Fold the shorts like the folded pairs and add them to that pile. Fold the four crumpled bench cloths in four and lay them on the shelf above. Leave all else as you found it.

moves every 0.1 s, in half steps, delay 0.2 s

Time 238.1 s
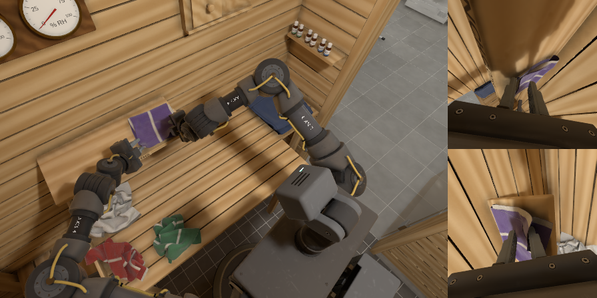C558 R451700407450567555540574447022e534626393 L423699384514553584460426554022e411657263

R518494478 L510496475
R519492475 L513496473
R520494477 L512496474
R518494478 L512496476
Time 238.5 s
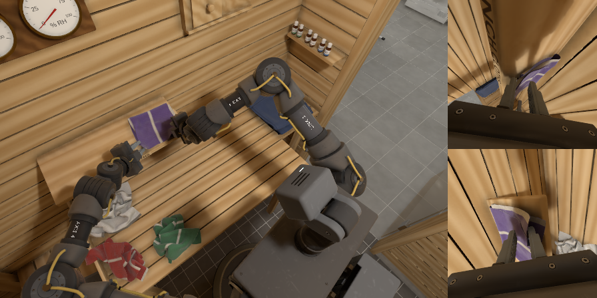C558 R454699404450567555540574447022e535625393 L424699381514553584460426553022e410657260

R518494478e502482486 L514494475
R521492474e503478483 L517492471
R526488467e504466473 L521488465
R529484461e506458463 L525484461
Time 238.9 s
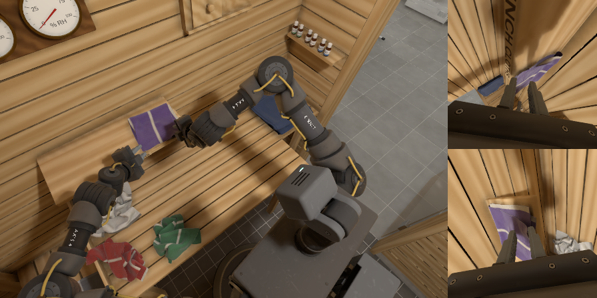C558 R457698399450567555540574447022e535622391 L427698376514553584460426553022e409656256

R531478460e510456462 L529480459
R531476460e511462468 L529478459
R530474462e512458462 L529476461
R528476466e514454457 L527474464
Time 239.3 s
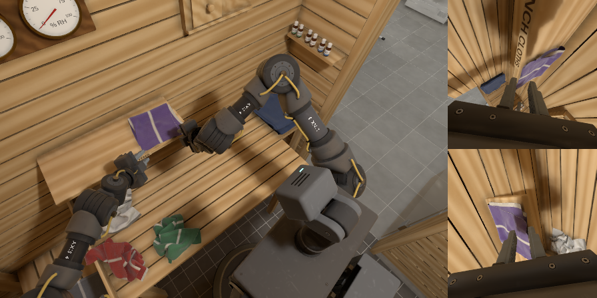C558 R463695392450566555540575447022e536615385 L432695368514553584460426553022e409654249

R518484478e511468468 L518484478
L506492490
R502500499 L502500499
hold
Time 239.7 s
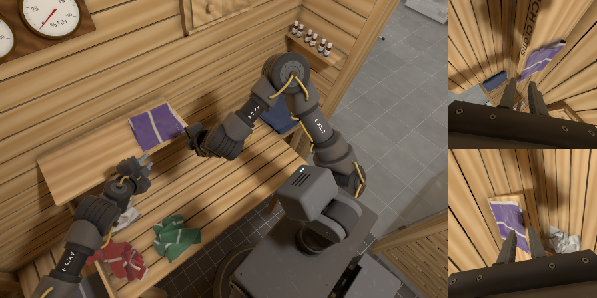C558 R468690385450566555540575447022e539607378 L436691362514553584460425553022e409652243

hold
hold
hold
R501500497
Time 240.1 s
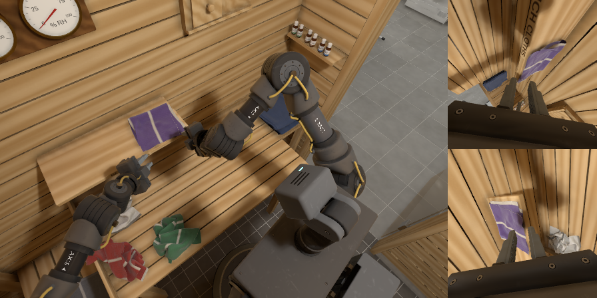C558 R467691386450567555540574447022e539607377 L436691362514553584460426554022e409652243

hold
R500500500
hold
L502498499
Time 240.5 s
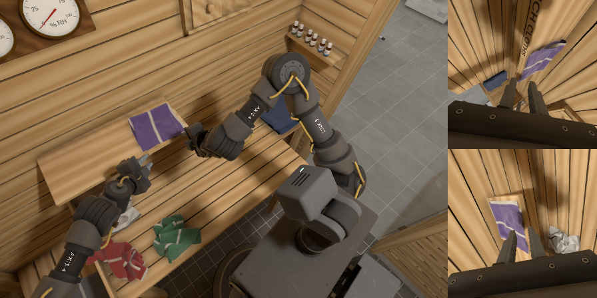C558 R467691386450567555540574447022e539607377 L436691362514553584460426554022e409652243

hold
L504510491496504506500
L508528476490514516500
L512544465486520525504
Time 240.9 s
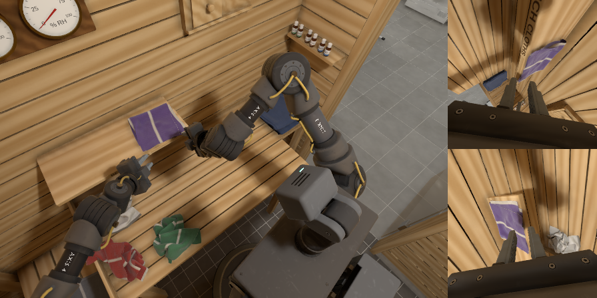C558 R468691385450567555540574447022e539607377 L436691361514553584460426554022e409651243

L513550460484524530500
L514550457482524531506e504484500
L515550459482524531500e504484503
L514548462484524530500e504486509
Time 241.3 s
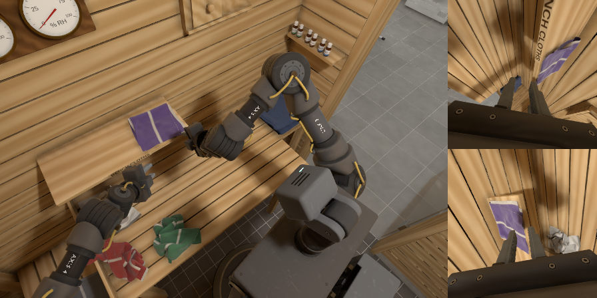C558 R467691385450567555540574447022e539607377 L438699355515563576481426565028e409651242

L514550462483524529500e504488512
L512550461483524529504e504486513
L512550462481524530500
L515556459482524531503
